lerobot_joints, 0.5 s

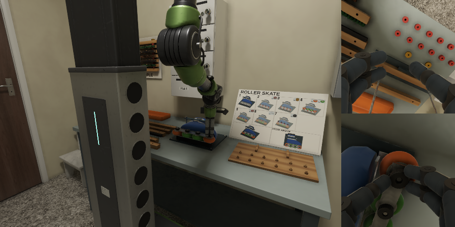R joints -6 -25 93 22 -32 147, 323 -172 85, 0 0 -100, -91 -41 0, 16, tips 0 -17 145, 12 16 146, -12 16 146. L joints 52 -17 121 -35 -84 -121, 219 500 278, 0 0 -100, -40 92 0, 28, tips 0 23 146, 12 -22 146, -12 -22 146. Torso joints 823. Base. Camera -499 -523 426, 79 56 -26, 58 -82 -3
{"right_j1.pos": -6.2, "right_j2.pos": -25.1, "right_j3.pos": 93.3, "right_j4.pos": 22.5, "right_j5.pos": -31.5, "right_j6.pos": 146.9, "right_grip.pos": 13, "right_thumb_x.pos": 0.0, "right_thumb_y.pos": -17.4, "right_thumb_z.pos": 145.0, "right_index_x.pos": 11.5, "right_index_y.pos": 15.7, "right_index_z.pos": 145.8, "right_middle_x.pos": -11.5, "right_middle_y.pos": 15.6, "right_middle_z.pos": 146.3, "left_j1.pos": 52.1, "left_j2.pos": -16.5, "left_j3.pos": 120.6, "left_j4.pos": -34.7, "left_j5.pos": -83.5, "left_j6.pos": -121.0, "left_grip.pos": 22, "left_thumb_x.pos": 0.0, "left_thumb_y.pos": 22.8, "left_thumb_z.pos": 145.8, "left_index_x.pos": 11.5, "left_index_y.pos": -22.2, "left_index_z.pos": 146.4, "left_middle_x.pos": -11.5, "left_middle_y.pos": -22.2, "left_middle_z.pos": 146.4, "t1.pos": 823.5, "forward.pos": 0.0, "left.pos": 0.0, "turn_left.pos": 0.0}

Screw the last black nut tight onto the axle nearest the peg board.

{"right_j1.pos": -6.4, "right_j2.pos": -25.2, "right_j3.pos": 93.6, "right_j4.pos": 22.2, "right_j5.pos": -31.6, "right_j6.pos": 147.3, "right_grip.pos": 18, "right_thumb_x.pos": 0.0, "right_thumb_y.pos": -20.2, "right_thumb_z.pos": 145.3, "right_index_x.pos": 11.5, "right_index_y.pos": 18.7, "right_index_z.pos": 146.1, "right_middle_x.pos": -11.5, "right_middle_y.pos": 20.6, "right_middle_z.pos": 146.6, "left_j1.pos": 52.1, "left_j2.pos": -16.5, "left_j3.pos": 120.5, "left_j4.pos": -34.7, "left_j5.pos": -83.5, "left_j6.pos": -121.0, "left_grip.pos": 22, "left_thumb_x.pos": 0.0, "left_thumb_y.pos": 22.7, "left_thumb_z.pos": 145.8, "left_index_x.pos": 11.5, "left_index_y.pos": -22.7, "left_index_z.pos": 146.7, "left_middle_x.pos": -11.5, "left_middle_y.pos": -22.1, "left_middle_z.pos": 146.4, "t1.pos": 823.5, "forward.pos": 0.0, "left.pos": 0.0, "turn_left.pos": 0.0}
